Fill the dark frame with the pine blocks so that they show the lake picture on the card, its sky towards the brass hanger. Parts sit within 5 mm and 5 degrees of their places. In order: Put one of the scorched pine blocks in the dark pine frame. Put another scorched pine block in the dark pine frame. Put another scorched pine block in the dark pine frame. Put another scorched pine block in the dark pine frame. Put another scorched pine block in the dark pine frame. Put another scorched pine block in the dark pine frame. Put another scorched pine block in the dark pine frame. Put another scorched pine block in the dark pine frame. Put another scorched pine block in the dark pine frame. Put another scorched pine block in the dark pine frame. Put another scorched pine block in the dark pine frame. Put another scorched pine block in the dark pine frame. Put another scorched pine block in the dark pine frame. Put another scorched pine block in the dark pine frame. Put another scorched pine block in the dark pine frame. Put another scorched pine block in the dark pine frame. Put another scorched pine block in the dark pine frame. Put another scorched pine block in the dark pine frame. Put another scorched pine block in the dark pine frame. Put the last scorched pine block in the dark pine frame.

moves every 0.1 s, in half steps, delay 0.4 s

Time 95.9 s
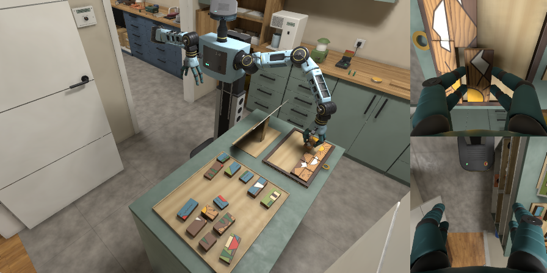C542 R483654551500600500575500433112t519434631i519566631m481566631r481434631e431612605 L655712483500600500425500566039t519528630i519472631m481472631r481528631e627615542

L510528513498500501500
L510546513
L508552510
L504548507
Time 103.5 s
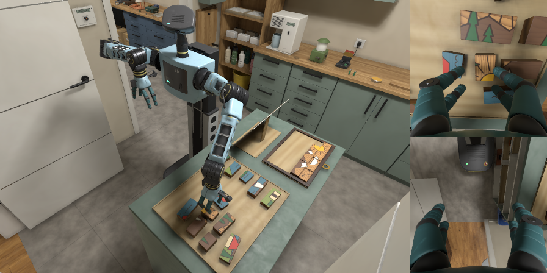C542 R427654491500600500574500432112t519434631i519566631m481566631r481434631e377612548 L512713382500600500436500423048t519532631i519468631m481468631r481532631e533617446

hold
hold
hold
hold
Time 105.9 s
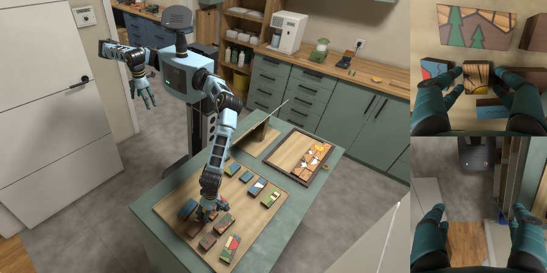C542 R426654490500600500574500432112t519434631i519566631m481566631r481434631e375612546 L511723378500600500436500423054t519535631i519465631m481465631r481535631e527625441

hold
hold
hold
L499514503t500499500i500502500m500502500r500498500
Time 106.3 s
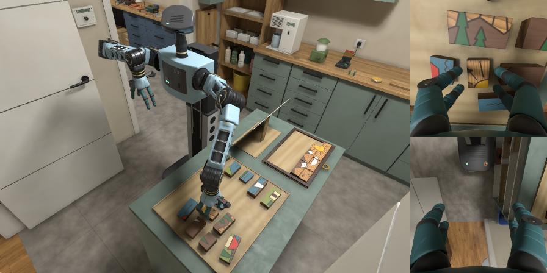C542 R426654490500600500574500432112t519434631i519566631m481566631r481434631e375612546 L511718379499600500436499423054t519535631i519465631m481465631r481535631e529622442

L499530503i500501500m500501500r500499500
L499538503
L500534504499498498500
L500520504
hold
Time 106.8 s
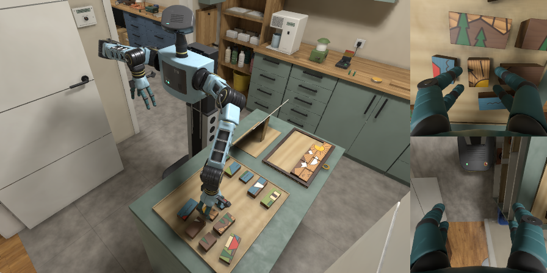C542 R426654490500600500574500432112t519434631i519566631m481566631r481434631e375612546 L512717379500600500436500423054t519535631i519465631m481465631r481535631e529621442

L500500504500500500500
hold
hold
hold
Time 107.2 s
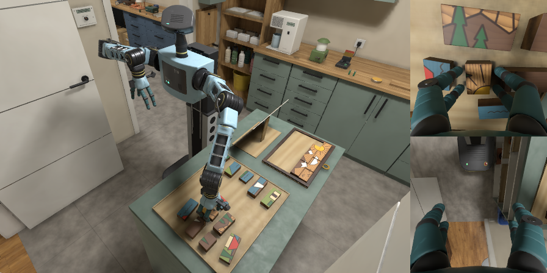C542 R426654490500600500574500432112t519434631i519566631m481566631r481434631e375612546 L511723379500600500437500423053t519534631i519465631m481466631r481534631e527625441

L501500502t500495500i500505500m500505500r500495500
hold
Lt500495500i500505500m500505500r500495500
L499496503t500495500i500505500m500505500r500495500
L500490504t500495500i500505500m500505500r500495500
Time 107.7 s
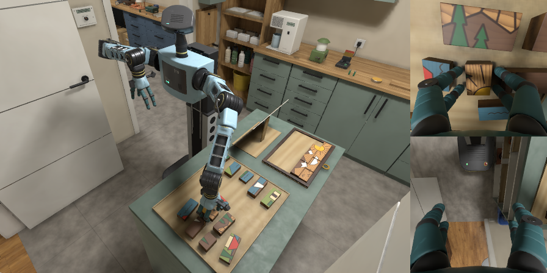C542 R426654490500600500574500432112t519434631i519566631m481566631r481434631e375612546 L511723379500600500437500423052t519534631i519466631m481466631r481534631e527625441

L500482504t500499500i500501500m500501500r500499500
L500462504t500496499i500507499m500507499r500494499
L508440507500498500500t500492498i500513497m500513497r500488498
L545428519500488500500t500490497i500517496m500517496r500485496
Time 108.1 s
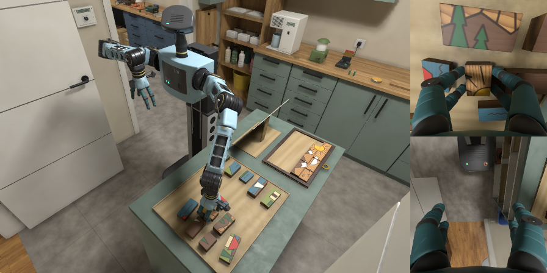C542 R426654490500600500574500432112t519434631i519566631m481566631r481434631e375612546 L512724379500600500437500423042t519528631i519470631m481471631r481529631e527625441

L588430535500476500500t500490497m500516496
L629450554500460500500
L652472564502448499500e587460557
L665490570502438499500e571466554
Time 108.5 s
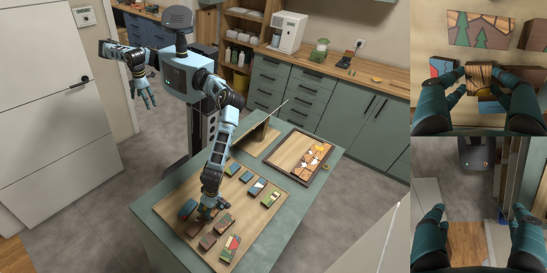C542 R426654490500600500574500432112t519434631i519566631m481566631r481434631e375612546 L512718379500600500437500422040t519527631i519471631m481472631r481528631e529622442

L668498571502430499500e557470548
L671500572502424499500e546472545
L670498575502422499500
L670498579503420498500
